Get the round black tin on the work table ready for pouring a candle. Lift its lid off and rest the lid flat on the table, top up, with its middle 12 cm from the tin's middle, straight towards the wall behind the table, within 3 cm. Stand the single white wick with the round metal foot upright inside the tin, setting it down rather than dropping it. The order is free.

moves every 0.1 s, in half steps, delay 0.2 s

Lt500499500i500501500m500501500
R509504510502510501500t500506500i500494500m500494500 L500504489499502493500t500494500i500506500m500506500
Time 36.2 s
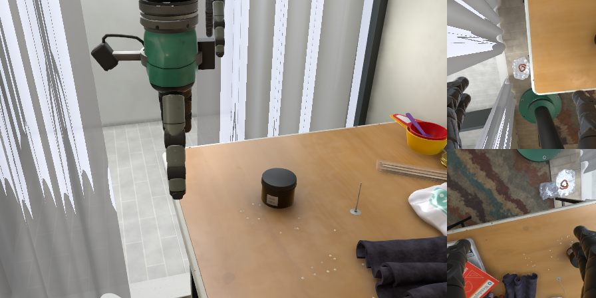C529 R485568363500600500491500600126t500425646i512574647m488574647e434461357 L495568482500600500509500400126t500575645i512426647m488426647e435482471

R521508527504524502500t500512500i500489500m500489500 L501516472497506481500t500488500i500512500m500512500
R531510538503536503500i500489500m500489500 L501522459495510472500t500488500i500512500m500512500
R533510543504540502500t500510499i500490499m500490499 L500528456493512471500t500490500i500511500m500511500
R533510543506540501500t500507500i500489500m500489500 L498524455493510471500t500493500i500511500m500511500
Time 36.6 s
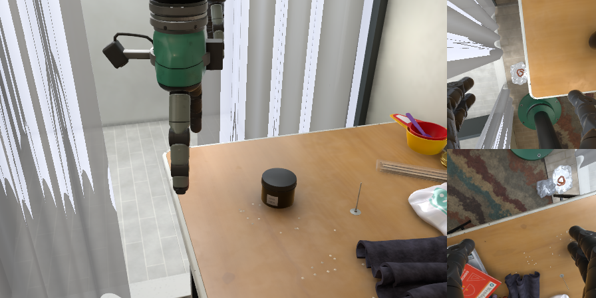C529 R487569367499600502502498600115t500433646i512566647m488566647e436462358 L496570478508600499507498400115t500567646i512435647m488435647e432480471

R534510542506538501500t500506500i500489500m500489500 L498528455493510471500t500495500i500504500m500504500
R534512542505538502500t500505500i500495500m500495500 L498526455492510468500t500495500i500504500m500504500
R532512541505538502500t500506500i500496500m500496500 L499526458492512468500t500499500i500501500m500501500
R532510541504538502500t500507500i500496500m500496500 L499526458494512469500t500498501i500507500m500507500
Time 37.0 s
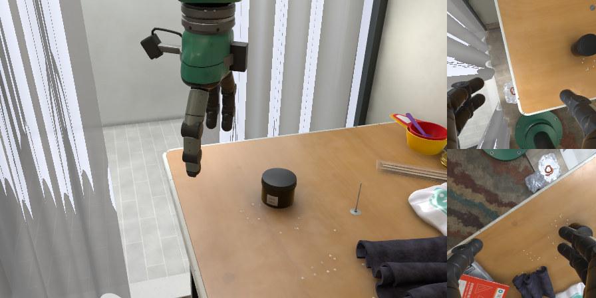C529 R494571376498600505529496595094t500442646i512553647m488553647e443466364 L496575469529596494498494400096t500558646i512445647m488445647e423477469

R534510542504540502500t500499500 L500526456494510469500t500501500i500502500m500502500
R533512543505540502500t500508501i500489500m500489500 L500526456493510471500t500498500i500500499m500500499
R532512541506538501500t500501500i500499500m500499500 L502528457492510470500t500490500i500506500m500506500
R532508541506538501500t500506500i500496500m500496500 L500530456492512468500t500498499i500499500m500499500
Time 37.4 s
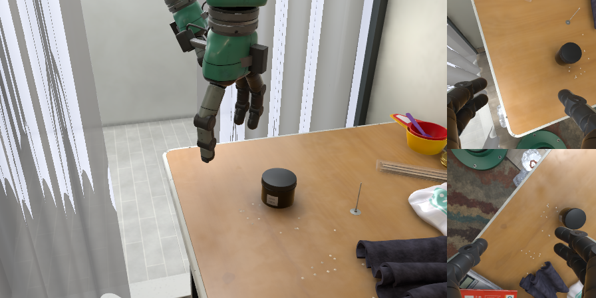C529 R501573385497600508555495583085t500447646i512549647m488549647e449470370 L497580460548587488489492401091t500556646i512449647m488449647e416478471

R533508543506538501500t500500499i500504500m500504500 L501530454492512468500t500496500i500504501m500504501
R534512542506540501500 L500528456494512469500t500503499i500497500m500497500
R532514541504540502500 L500530456493512471500
R534512542504538502500 L500528456493512471500
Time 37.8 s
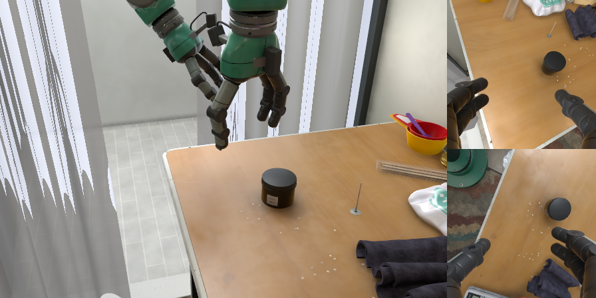C529 R508575394499599513576493565078t500451646i512546647m488546647e454474373 L498586450564574480479491403085t500552646i512450647m488450647e412486476

R535508544506538501500 L500530456492512470500
R533510543506538501500 L500532456492510468500
R530516542506540501500 L504534458492510468500e503606543
R530522540506540501500 L503538460492512468500
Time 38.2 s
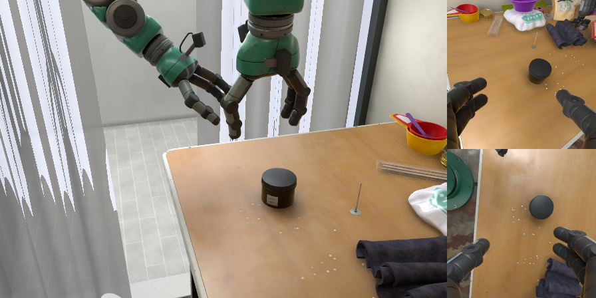C529 R515577402501599516591493541081t500450645i512549647m488549647e459479378 L498591441575559472470492405088t500553645i512448647m488448647e411500484

R530526540506538501500 L505542465492512468500e509618533
R528540536505538502500 L508554473494510469500e524610515
R522562534504538502500 L508564477493510471500e536606503
R515574526504532502500 L507568484494508475500e536598498
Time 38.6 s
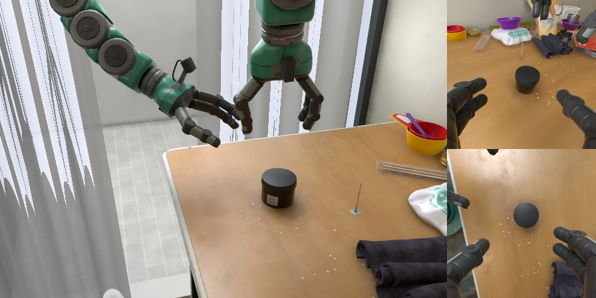C529 R521582411504598518599493514081t500450645i512549647m488549647e463485382 L499598433584540463462496408088t500553645i512448647m488448647e413521492

R508572517504522500500 L507564490496506480500e531584494
R502550505503514499500 L504544495499504488500
R497524501
R500504500
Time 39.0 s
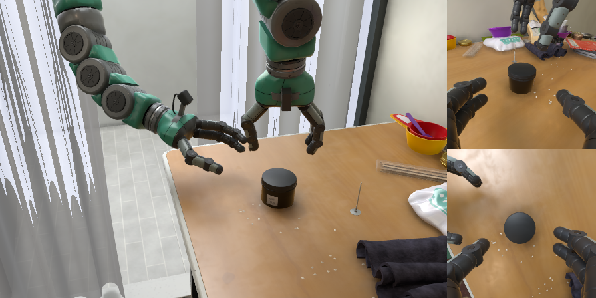C529 R524596416506598520600495494081t500450645i512549647m488549647e468494386 L501610430587525457456500410088t500554645i512448647m488448647e419540491

L500502500
L500502500
hold
hold
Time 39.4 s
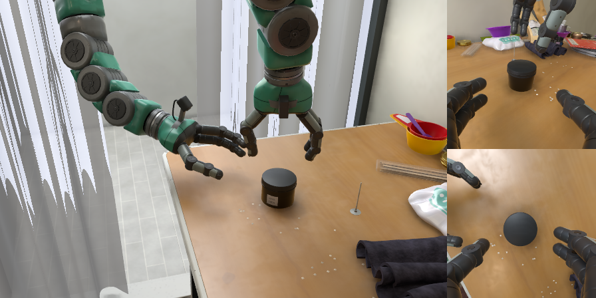C529 R524598416507598520600495492081t500450645i512549647m488549647e468496386 L501611430587525457456500410088t500554645i512448647m488448647e421543491

hold
hold
hold
hold
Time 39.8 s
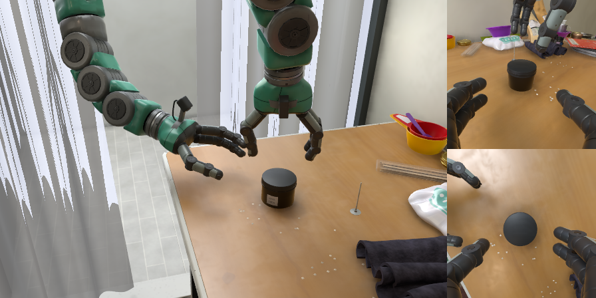C529 R524598416507598520600495492081t500450645i512549647m488549647e468496386 L501612430587525457456500410088t500554645i512448647m488448647e421543491

hold
hold
hold
hold
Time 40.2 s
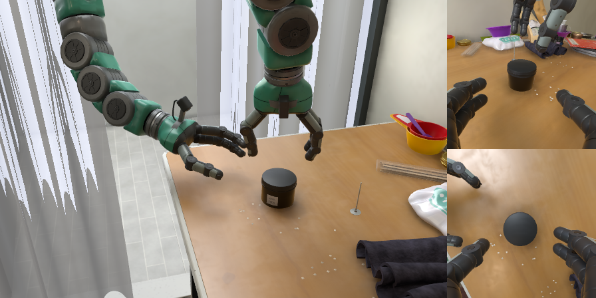C529 R524598416507598520600495492081t500450645i512549647m488549647e468496386 L501612430587525457456500410088t500554645i512448647m488448647e421543491

hold
hold
hold
hold
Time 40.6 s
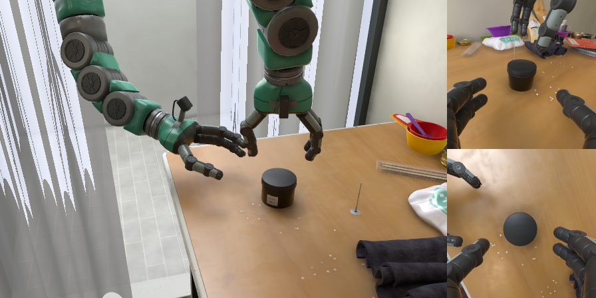C529 R524598416507598520600495492081t500450645i512549647m488549647e468496386 L501612430587525457456500410088t500554645i512448647m488448647e421543491

hold
hold
hold
hold
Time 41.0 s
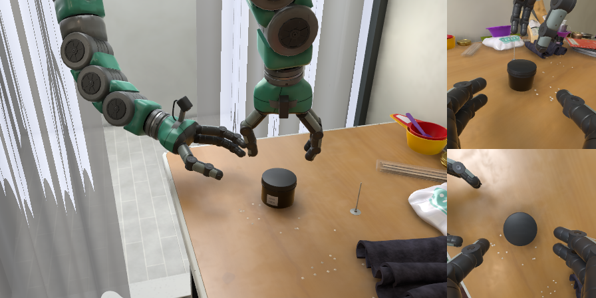C529 R524598416507598520600495492081t500450645i512549647m488549647e468496386 L501612430587525457456500410088t500554645i512448647m488448647e421543491

hold
hold
hold
hold
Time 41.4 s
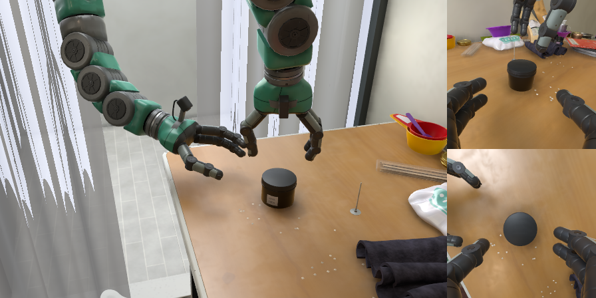C529 R524598416507598520600495492081t500450645i512549647m488549647e468496386 L501612430587525457456500410088t500554645i512448647m488448647e421543491

hold
hold
hold
hold
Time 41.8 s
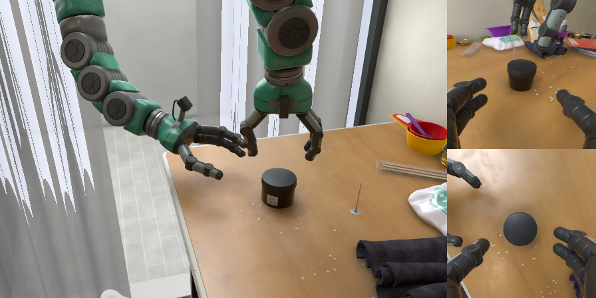C529 R524598416507598520600495492081t500450645i512549647m488549647e468496386 L501612430587525457456500410088t500554645i512448647m488448647e421543491

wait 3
R501508503 L522510490t500493500i500505500m500505500
R502518505 L545520478499500497500
R501524507 L562526469
R499524506 L567528468t500498500i500504500m500504500
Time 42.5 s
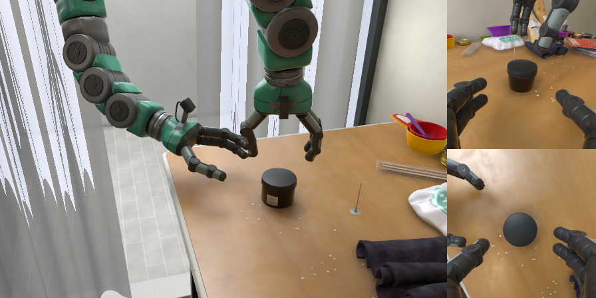C529 R524599416507598520600494492081t500450645i512549647m488549647e468496386 L504613428587525457456500410084t500551645i512450647m488450647e422543490

R499522506 L566526466
R500520504 L560520470t500499500
R500518504 L548514476t500500501i500502500m500502500
R498514504502498501500 L536512483t500494500i500506500m500506500
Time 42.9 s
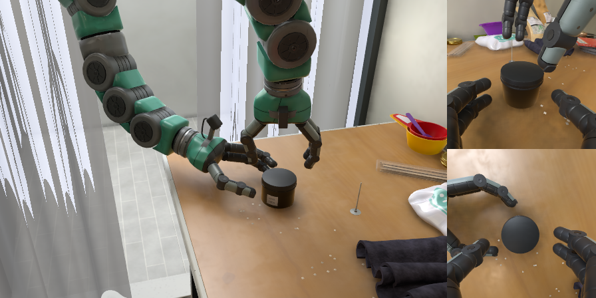C529 R525603417507598519600494492081t500450645i512549647m488549647e470499388 L517618422587524456455500411076t500547645i512454647m488454647e432546475

R499508502 L520506489t500501500i500501500m500501500
R500502500500500500500 Lt500500499i500499500m500499500
Lt500502500
hold
